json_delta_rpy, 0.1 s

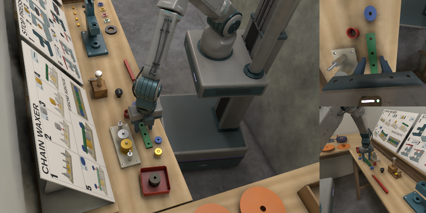R 426 394 22, 0 0 -100, -98 -19 0, 41. Camera 552 1019 996, -16 -58 -79, -99 13 10

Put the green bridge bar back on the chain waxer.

{"arm": {"position": {"x": -0.1, "y": 0.0, "z": -2.5}}}
